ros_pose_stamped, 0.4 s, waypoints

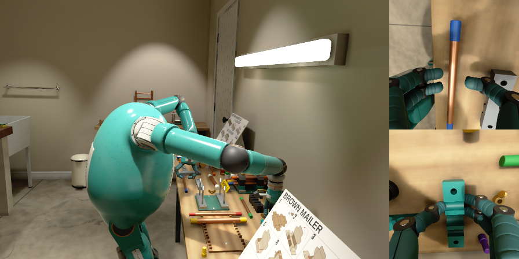R 504 -316 24, -1 0 -100, 17 99 0, 25, tips 0 -21 145, 12 21 146, -12 21 146. L 266 232 24, -15 2 -99, 98 -14 -16, 30, tips 0 24 129, 12 -23 131, -12 -23 131. Base. Camera -98 -1307 607, 25 95 -19, 97 -25 3
right_pose: {position: {x: 0.5037, y: -0.3157, z: 0.0238}, orientation: {x: -0.083, y: -0.997, z: -0.001, w: 0.004}}
right_gripper: {position: 0.0248}
right_thumb: {thumb_x: 0.0000, thumb_y: -0.0208, thumb_z: 0.1451}
right_index: {index_x: 0.0115, index_y: 0.0212, index_z: 0.1464}
right_middle: {middle_x: -0.0115, middle_y: 0.0210, middle_z: 0.1463}
left_pose: {position: {x: 0.2656, y: 0.2323, z: 0.0241}, orientation: {x: -0.752, y: -0.655, z: 0.051, w: 0.060}}
left_gripper: {position: 0.0300}
left_thumb: {thumb_x: 0.0000, thumb_y: 0.0239, thumb_z: 0.1293}
left_index: {index_x: 0.0115, index_y: -0.0232, index_z: 0.1308}
left_middle: {middle_x: -0.0115, middle_y: -0.0232, middle_z: 0.1308}
base: {forward: 0.0000, left: 0.0000, turn_left: 0.000}

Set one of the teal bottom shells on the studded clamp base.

right_pose: {position: {x: 0.4822, y: -0.2791, z: 0.0838}, orientation: {x: -0.180, y: -0.984, z: 0.003, w: 0.004}}
right_gripper: {position: 0.0099}
right_thumb: {thumb_x: 0.0000, thumb_y: -0.0065, thumb_z: 0.1398}
right_index: {index_x: 0.0115, index_y: 0.0097, index_z: 0.1429}
right_middle: {middle_x: -0.0115, middle_y: 0.0091, middle_z: 0.1423}
left_pose: {position: {x: 0.2661, y: 0.2325, z: 0.0243}, orientation: {x: -0.752, y: -0.655, z: 0.051, w: 0.059}}
left_gripper: {position: 0.0297}
left_thumb: {thumb_x: 0.0000, thumb_y: 0.0236, thumb_z: 0.1296}
left_index: {index_x: 0.0115, index_y: -0.0230, index_z: 0.1308}
left_middle: {middle_x: -0.0115, middle_y: -0.0230, middle_z: 0.1308}
base: {forward: 0.0004, left: 0.0001, turn_left: 0.000}
